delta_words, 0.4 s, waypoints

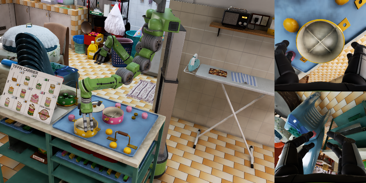R -285 807 2097, -52 85 8, 40 33 -86, 35, tips 18 -26 147, 18 25 146, -18 25 146, -18 -26 146. L -216 874 1224, 0 100 0, 36 0 -93, 126, tips 18 88 137, 18 -88 138, -18 -88 138, -18 88 138. Base. Camera 1761, 5 46 89, 99 -11 0

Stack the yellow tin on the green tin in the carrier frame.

R tipaway 0 open 1t500500500i500500500m500500500r500500500 L down 22 away 1 tipaway 0t500491506i500509506m500509506r500489506 B500500500
